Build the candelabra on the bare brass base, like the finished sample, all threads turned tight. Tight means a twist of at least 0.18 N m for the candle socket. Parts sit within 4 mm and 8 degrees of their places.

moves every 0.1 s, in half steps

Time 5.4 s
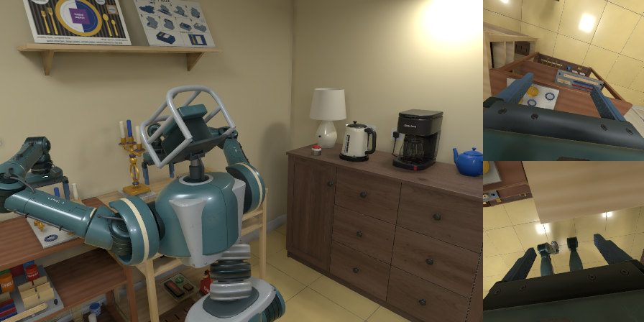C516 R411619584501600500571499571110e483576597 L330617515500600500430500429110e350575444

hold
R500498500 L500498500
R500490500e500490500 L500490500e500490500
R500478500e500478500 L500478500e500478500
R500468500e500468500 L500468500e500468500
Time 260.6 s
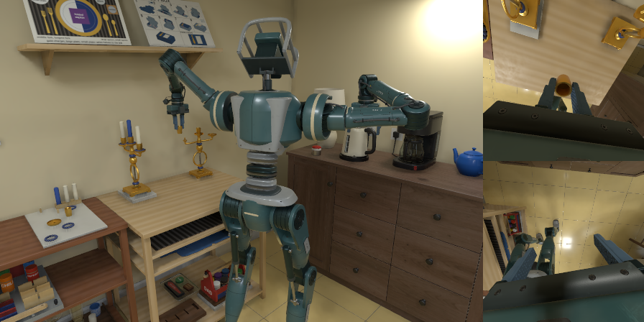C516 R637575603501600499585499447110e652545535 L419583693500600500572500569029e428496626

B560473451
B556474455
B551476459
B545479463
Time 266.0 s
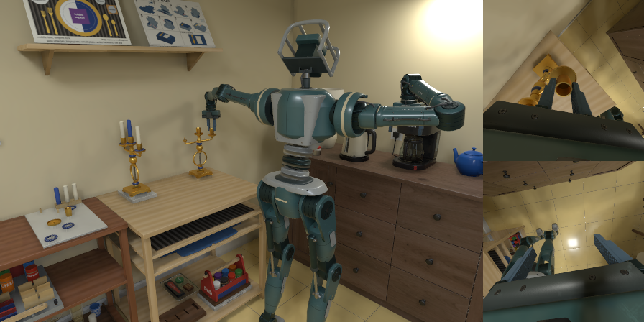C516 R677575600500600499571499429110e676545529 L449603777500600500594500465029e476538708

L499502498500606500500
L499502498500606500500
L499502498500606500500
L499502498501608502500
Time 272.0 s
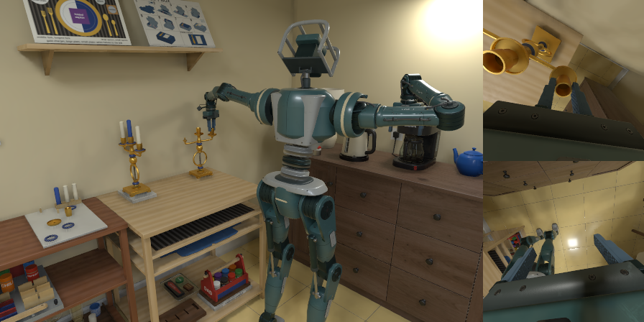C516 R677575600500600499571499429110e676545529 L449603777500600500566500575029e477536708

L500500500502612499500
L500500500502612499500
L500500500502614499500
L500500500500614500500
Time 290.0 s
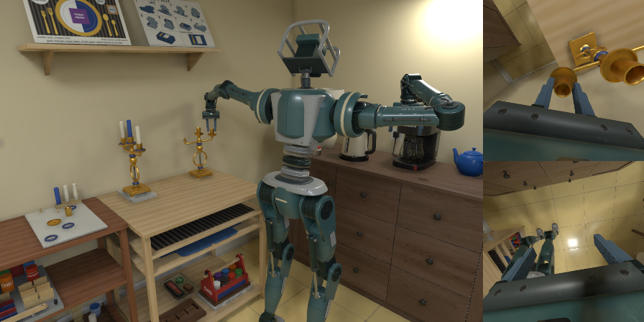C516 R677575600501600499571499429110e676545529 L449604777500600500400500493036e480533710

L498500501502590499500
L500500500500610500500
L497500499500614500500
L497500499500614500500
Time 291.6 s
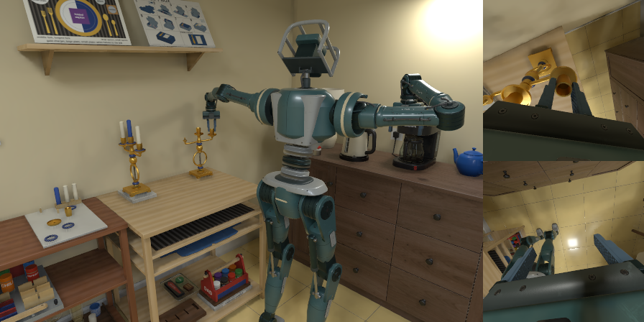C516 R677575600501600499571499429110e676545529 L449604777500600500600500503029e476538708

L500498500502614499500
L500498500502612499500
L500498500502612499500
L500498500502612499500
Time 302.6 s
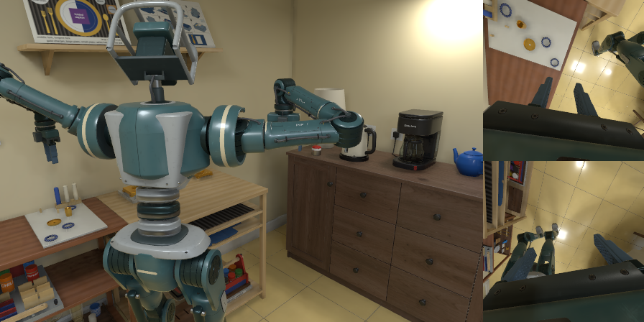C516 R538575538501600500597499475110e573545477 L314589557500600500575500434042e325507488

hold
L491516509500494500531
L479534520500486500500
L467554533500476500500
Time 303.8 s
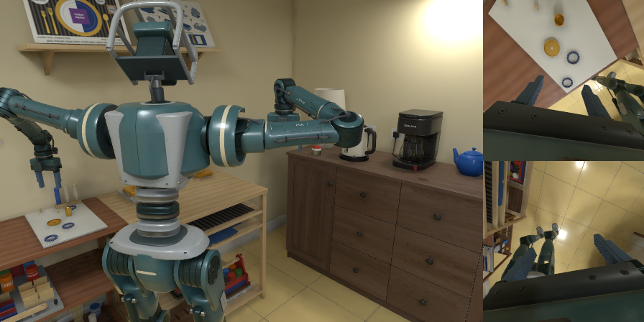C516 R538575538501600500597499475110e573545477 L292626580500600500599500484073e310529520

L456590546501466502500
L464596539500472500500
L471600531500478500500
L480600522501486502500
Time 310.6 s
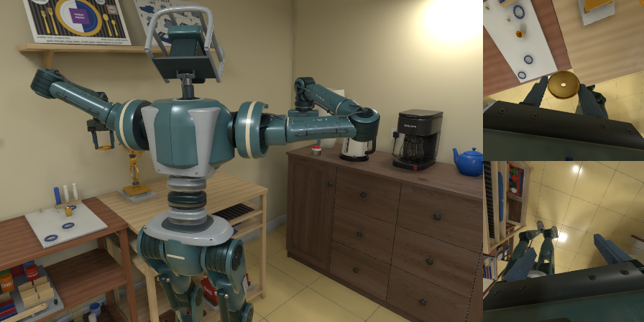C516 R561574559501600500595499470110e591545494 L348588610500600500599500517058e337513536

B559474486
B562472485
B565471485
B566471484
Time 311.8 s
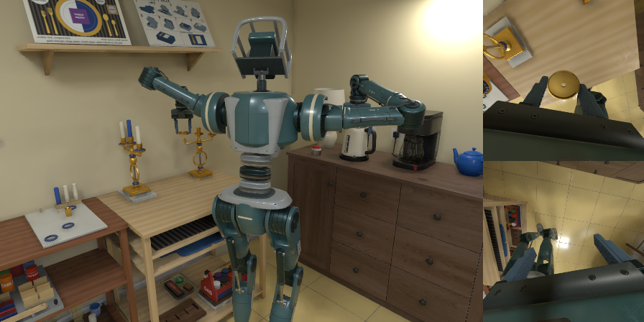C516 R628575607501600499590499457110e648545539 L423588687500600499600500504058e402513614

B545480489
B540483490
B534486492
B528488493
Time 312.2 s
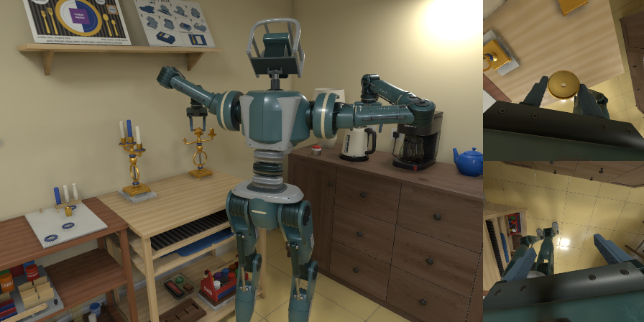C516 R642575616501600499589499455110e661545548 L439588701499600499600501501058e417513630

B520491495
B513494497
B506497499
hold
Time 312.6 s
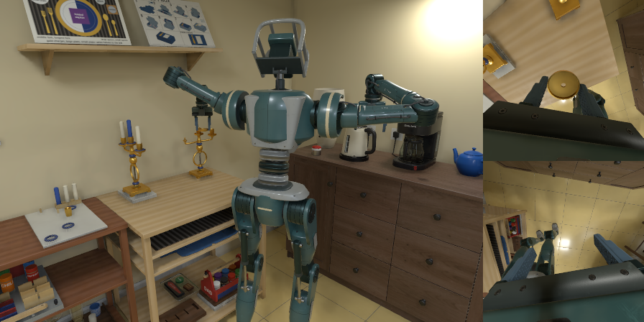C516 R646575618501600499589499454110e666545551 L444588705500600500600500500058e423513636

hold
hold
hold
hold
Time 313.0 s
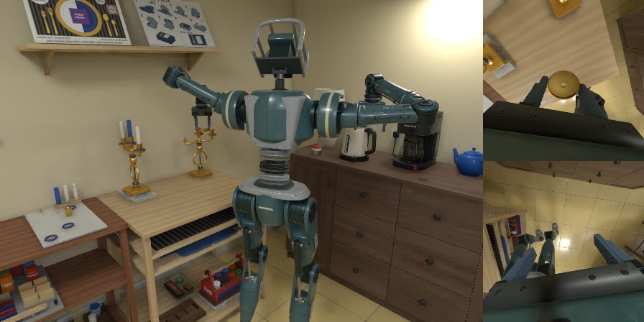C516 R646575618501600499589499454110e666545551 L444588705500600500600500500058e423513636

L487500514
L473500530
L453500549
L440500563
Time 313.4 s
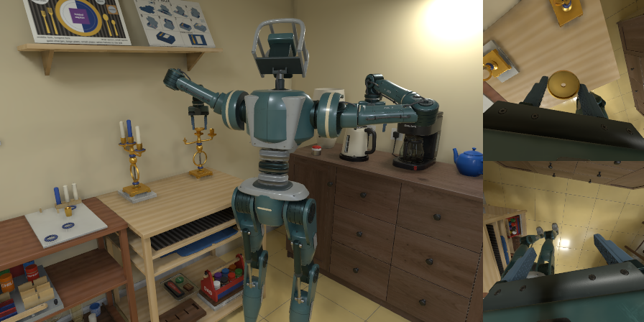C516 R646575618501600499589499454110e666545551 L437588712500600499600500500058e422516640

L431500572
L430500577
L428500578
L431500575
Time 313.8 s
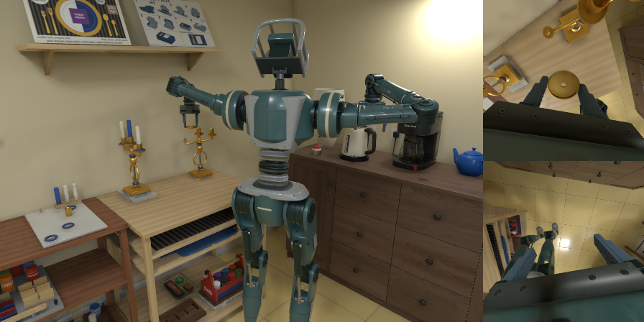C516 R646575618501600499589499454110e666545551 L422588728500600499600500500058e422525652

L450502555
L470504534
L481502524e501540524
L481502524e502546526
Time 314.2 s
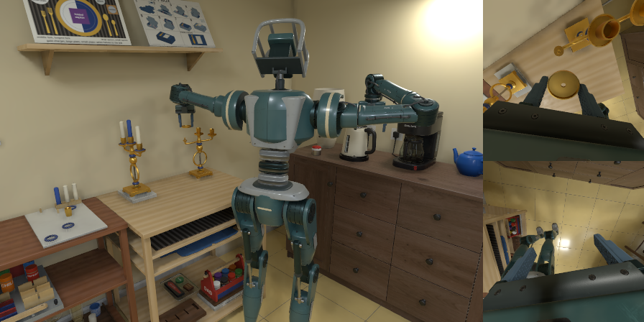C516 R646575618501600499589499454110e666545551 L415589736500600500600500500058e423534661

L481504524e505544527
L483506523500500500500e509530527
L483514520e512510523
L486526521500500500500e517486525
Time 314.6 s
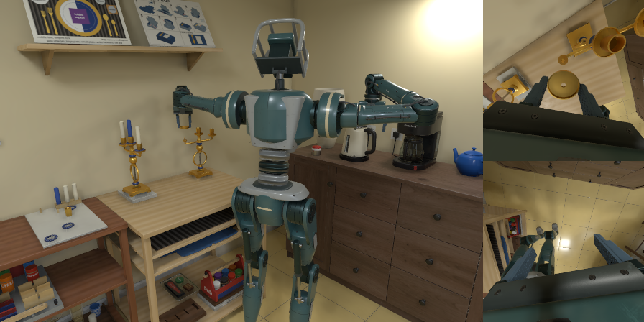C516 R646575618501600499589499454110e666545551 L411591740500600499600500500058e424541666

L491532525e523476531
L493542526e528474533
L497552524
L499552519
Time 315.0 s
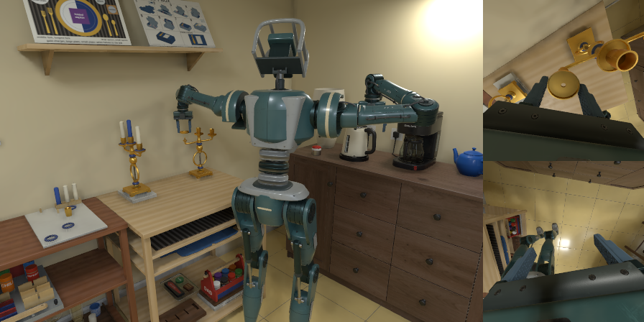C516 R646575618501600499589499454110e666545551 L410601745500600499600500500058e430536673

L499544512
L500530504
hold
hold
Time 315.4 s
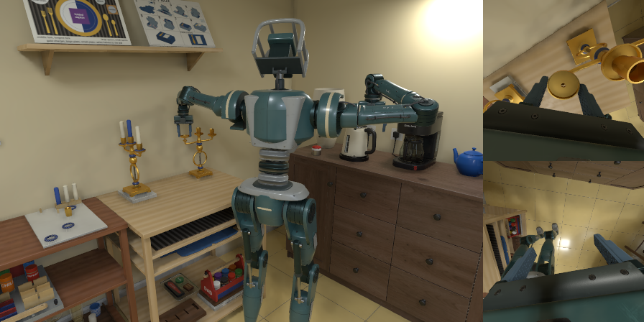C516 R646574618501600499589499454110e666545551 L410606747500600500600500500058e432538676

hold
hold
hold
L499500498
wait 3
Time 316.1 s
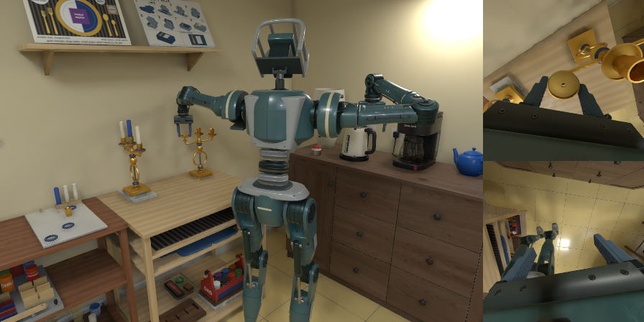C516 R646575618501600499589499454110e666545551 L410606746500600500600500500058e431538676

L497504499
L497510499
L500514500
L500516500
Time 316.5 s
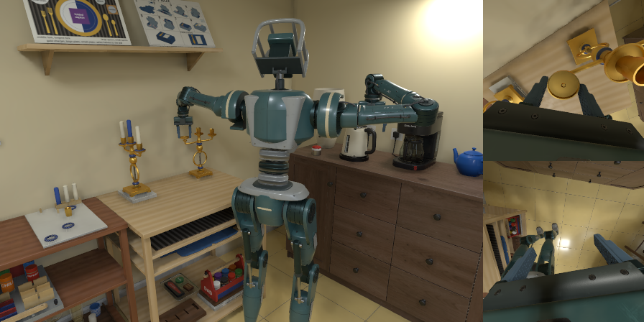C516 R646575618501600499589499454110e666545551 L410608746500600500600500500058e432538676

L500516500
L500516500
hold
hold
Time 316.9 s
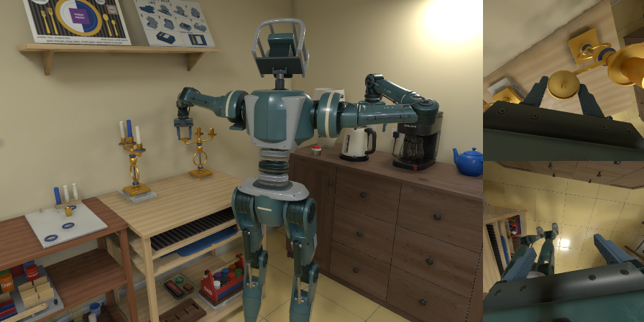C516 R646575618501600499589499454110e666545551 L410611746500600500600500500058e432539676

hold
L500502500500500500513
hold
hold
hold
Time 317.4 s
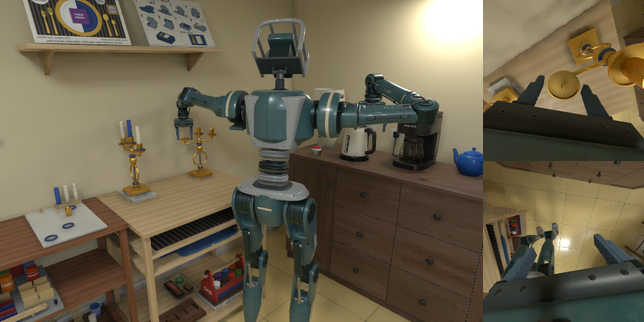C516 R646575618501600499589499454110e666545551 L410611746500600500600500500071e432539676

L500496500
L499480498
L499458498
L500436500
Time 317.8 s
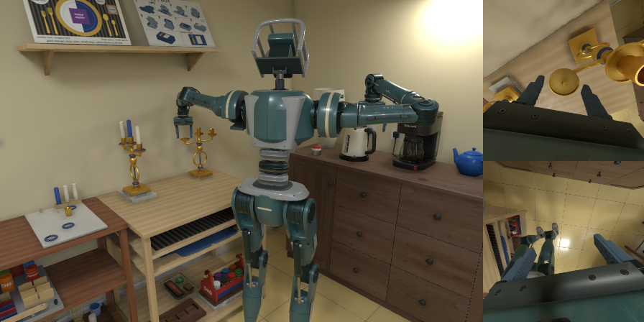C516 R646575618501600499589499454110e666545551 L410607746500600500600500500071e431538675

L503422496
L513424486e482488473
L523436475
L525460469
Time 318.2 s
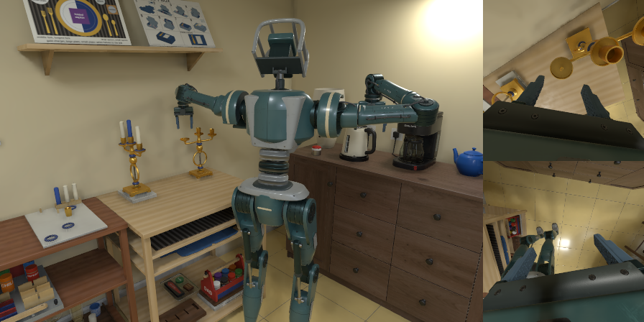C516 R646575618501600499589499454110e666545551 L412591743500600500600500500071e428536670

L525482471e475512466
L527494474e482498466
L526494473e486484469
L527496470e489476470
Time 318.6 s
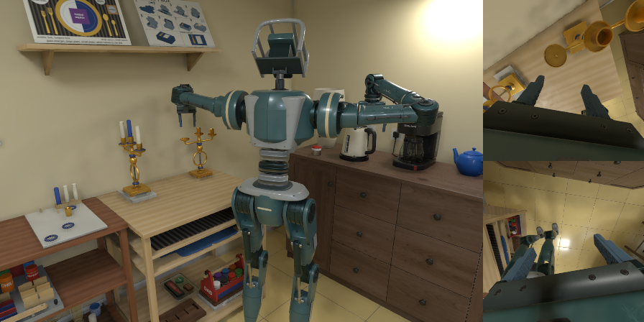C516 R646575618501600499589499454110e666545551 L417589738500600500600500500071e423536663

L534498462
L553498441
L567498425
L572500417
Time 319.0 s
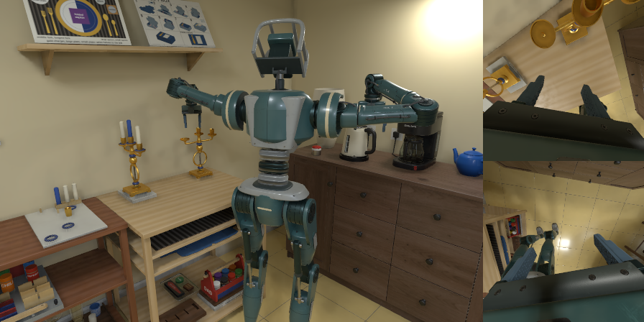C516 R646575618501600499589499454110e666545551 L428588726500600500600500500071e422525652

L574502416
L573500419
L572500422
L569498425
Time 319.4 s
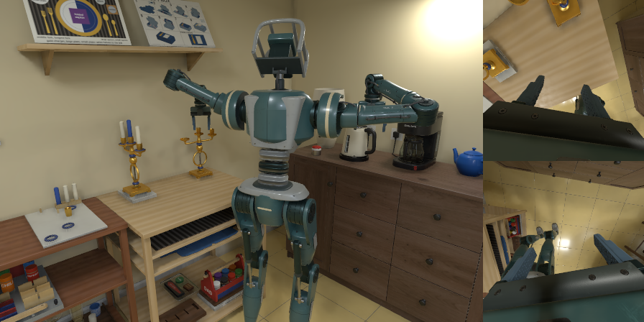C516 R646575618501600499589499454110e666545551 L443589709500600500600500501071e422515639

L559500435
L543500453
L526500473
hold
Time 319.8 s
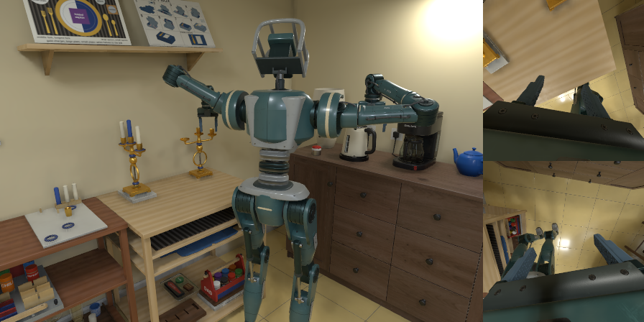C516 R646575618501600499589499454110e666545551 L453589698500600500600500500071e424511633

L502500499
hold
L500500500
B497501502
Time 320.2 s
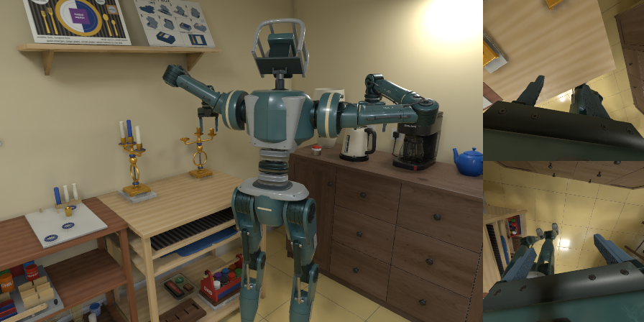C516 R646575618501600499589499454110e666545551 L453589698500600500600500500071e424511633

B490506507
B479512514
B468518522
B458523529
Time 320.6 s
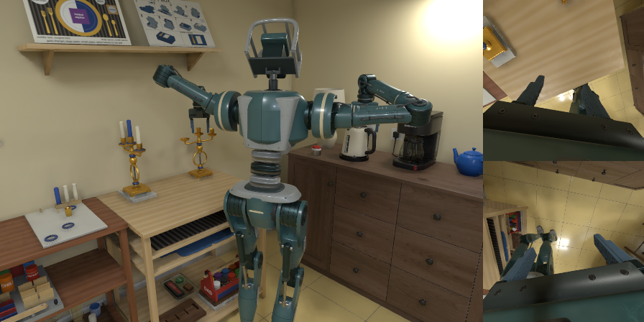C516 R638575618501600499591499457110e660545551 L442589690500600499600500504071e415511623

B450527535
B445529538
B444530540
B444530539
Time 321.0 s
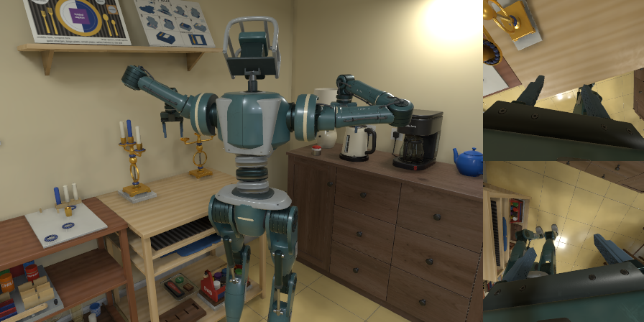C516 R610574613501600499595499469110e643545550 L407589660500600500599500517071e391511595

B448529537
B454525532
B462521527
B472515520
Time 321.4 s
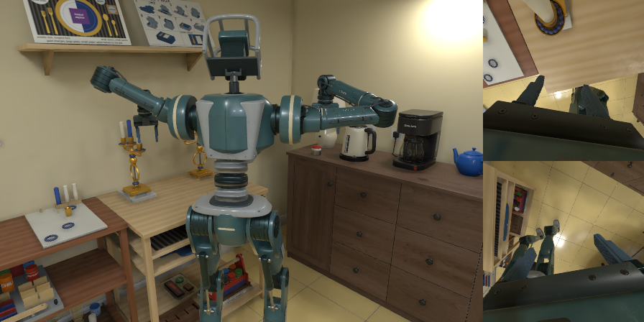C516 R590574606501600500598499478110e628545547 L383589635500600500597500525071e373511567

B483509512
B493504505
B495504504
B490509508
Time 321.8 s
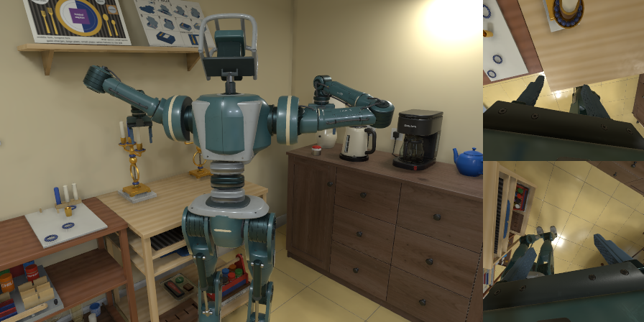C516 R587575606501600500598499480110e624545546 L380589631500600500596500527071e368511560

B481516515
B473523520
B467527524
B463531527
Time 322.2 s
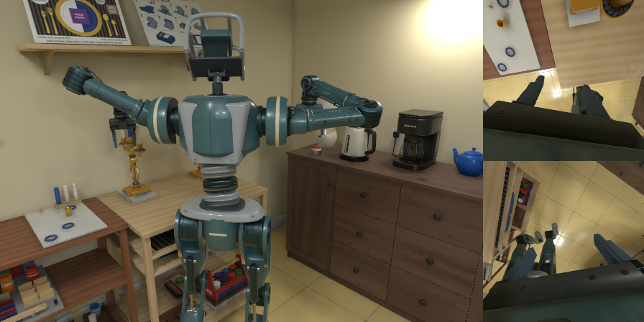C516 R570575602501600500599499486110e614545545 L362589614500600499594500533071e358511545

B460533530
B458534532
B457534532
B458534531
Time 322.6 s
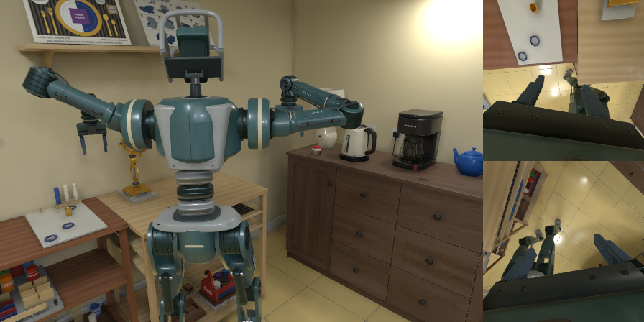C516 R547574594501600500600499495110e596545542 L339589586500600500591500542071e341511518

B461532529
B465529526
B470525523
B476520518
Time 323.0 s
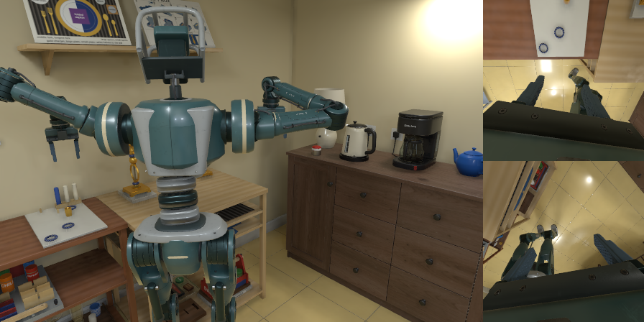C516 R529574586501600500600499503110e581545538 L322589563500600500587500549071e329511494

B483514513
B490508508
hold
hold
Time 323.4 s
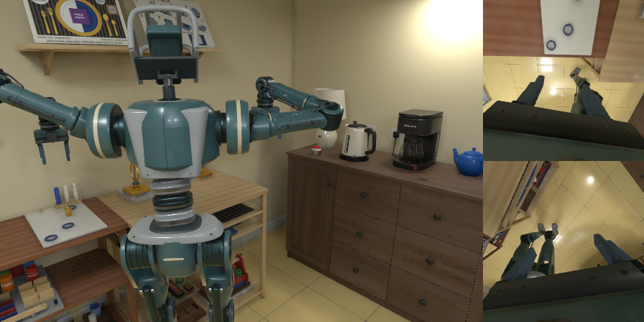C516 R525574584501600500600499505110e576545537 L318589557500600500586500550071e325511486

hold
hold
hold
hold
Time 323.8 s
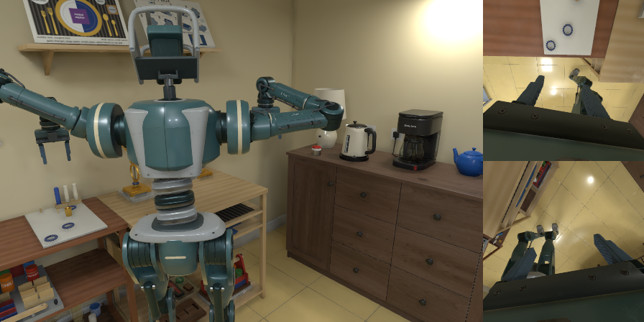C516 R525574584501600500600499505110e577545537 L319589557500600500586500550071e326511486

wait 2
L498500501
L491502509501498502500
L482506521503496501500e483520511
L473510534504492503500e472534519
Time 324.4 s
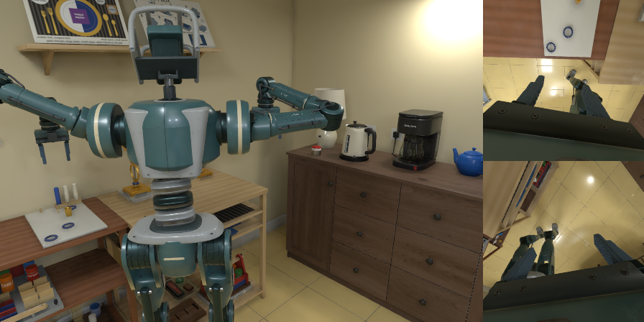C516 R525575584501600500600499505110e577545537 L318589558500600500586500551071e324513487

L465514545505490502500e466544527
L458516554506486503500e463552537
L454522563506484503500e460564544
L453530570505480502500e461570550
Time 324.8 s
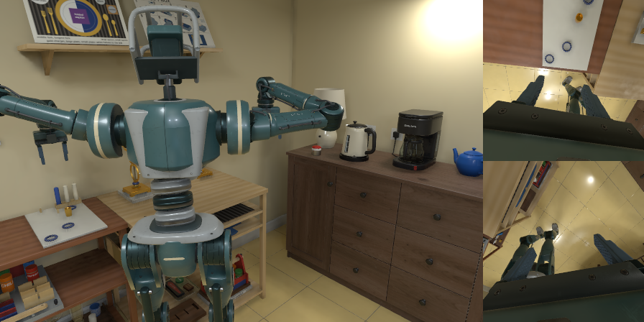C516 R525574584501600500600499505110e577545537 L308593570498600504580499559071e316524494

L454538571505476502500e464576557
L458544571504474500500e471580560
L465550570502472499500e478582566
L472556567502472499500
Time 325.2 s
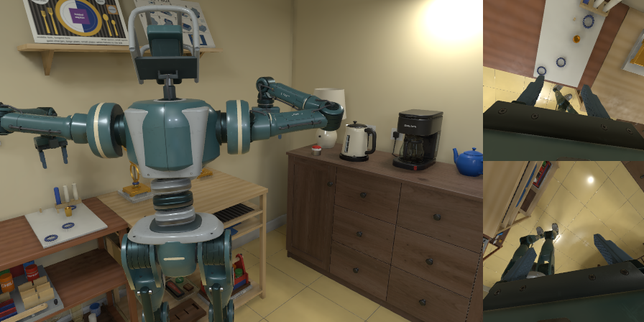C516 R525575584501600500600499505110e577545536 L299602585497600506568497573071e310541508

L481558562499472498500
L488558556496472497500
L495556547496474497500
L500552538496478497500
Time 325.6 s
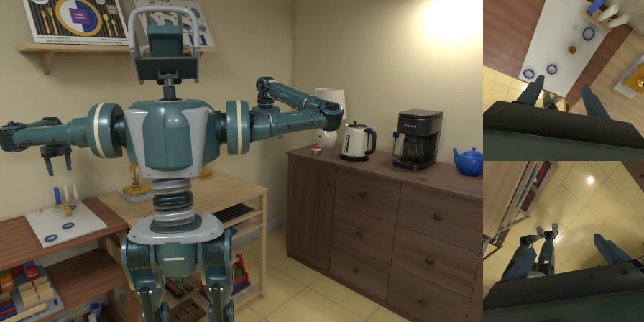C516 R525574584501600500600499505110e577545537 L297613596498600504554498584071e309558521

L504544529495482498500
L507536521495488498500
L505524513497492499500
L504512507
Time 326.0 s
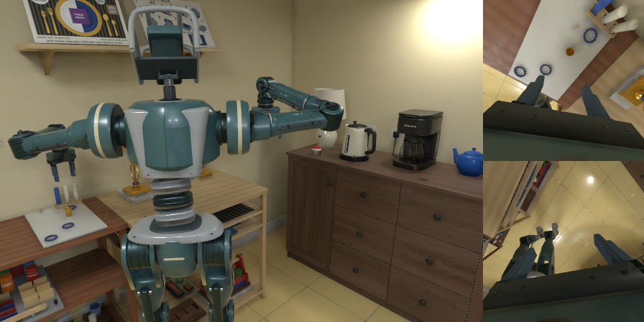C516 R525575584501600500600499505110e577545537 L297622602500600500543500590071e311565528

L501502502500498500500
L500500500
hold
hold
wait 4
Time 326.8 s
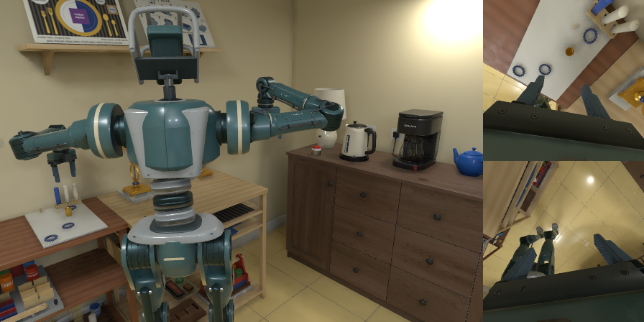C516 R525575584501600500600499505110e577545537 L298623602500600500542500591071e312566529

L494514505500500500473
L486532512
L479554520
L474570525
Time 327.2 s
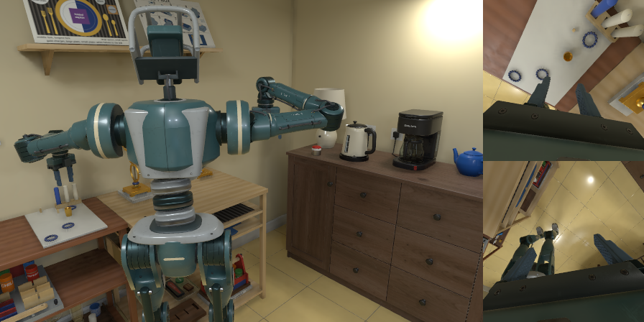C516 R525575584501600500600499505110e577545537 L295629604500600500542500591050e313569532

L473586526
L476592519
L482590514
L489582510
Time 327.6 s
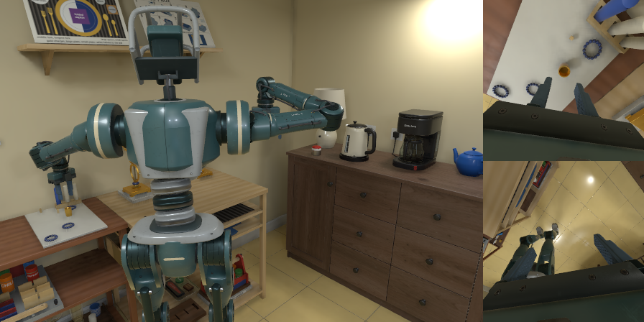C516 R525574584501600500600499505110e577545537 L290650609500600500542500591044e319578541

L494564505
L496542502
L498520501
hold
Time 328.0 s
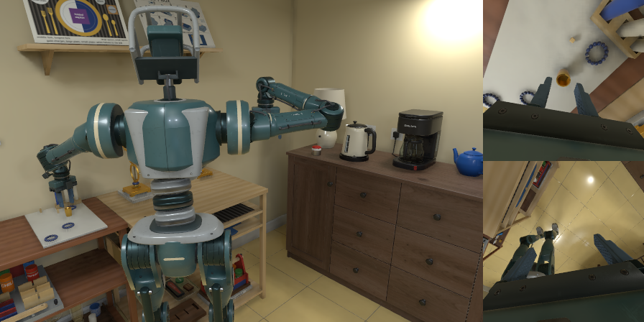C516 R525574584501600500600499505110e577545537 L289657609500600500542500591044e322582545

hold
L500500500
L500504500
L502520499
L502534499
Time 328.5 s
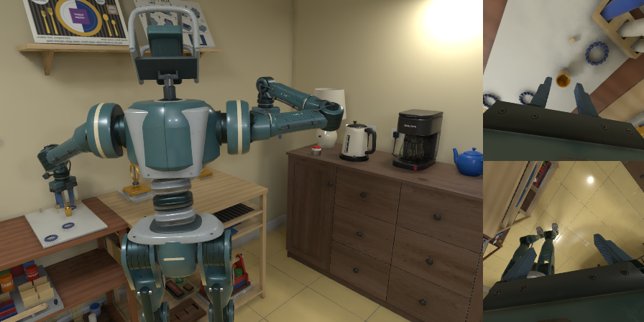C516 R525575584501600500600499505110e577545537 L289658609500600500542500591044e323582546

L500538500498500501500
L500532500
L500518500
hold
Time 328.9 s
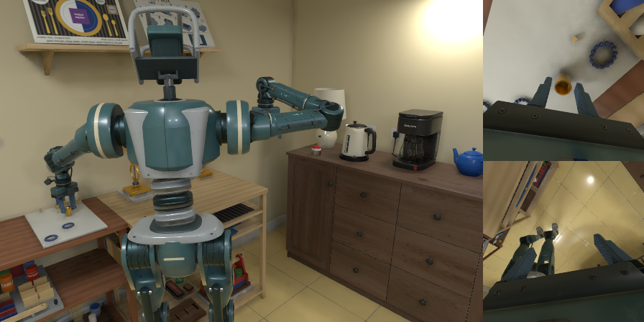C516 R525575584501600500600499505110e577545537 L289666609500600499542501591044e326585549

hold
L500500500
L500500500500500500473
hold
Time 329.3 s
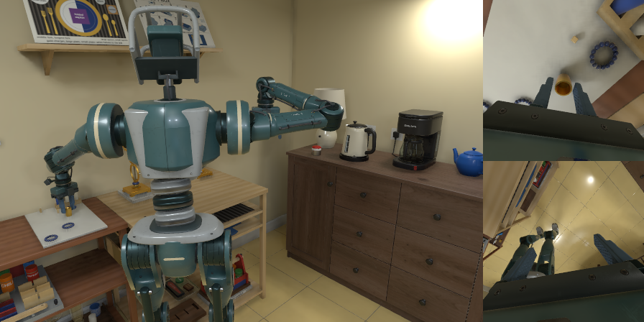C516 R525575584501600500600499505110e577545537 L289666609500600499542501591039e326585549

hold
hold
L500496500
L500480500
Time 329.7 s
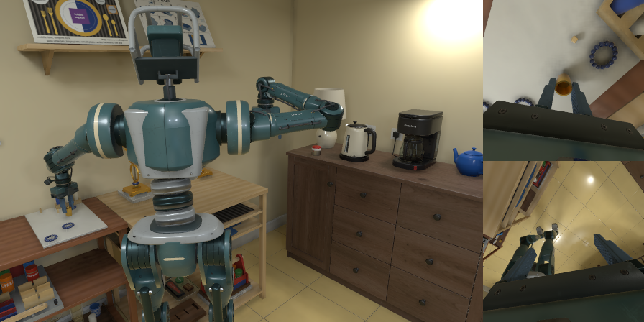C516 R525575584501600500600499505110e577545537 L289665609500600499542501591029e326585549

L500456500
L500426500
L499402498
L502390495
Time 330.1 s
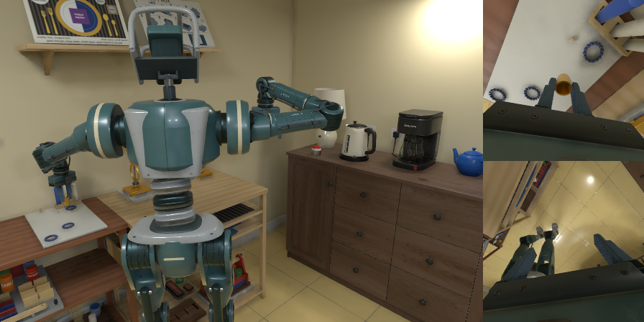C516 R525575584501600500600499505110e577545537 L289651609499600499542501591029e320579543

L504388491499498498500
L509392477499492498500
L514398459500486500500
L520412435500478500500
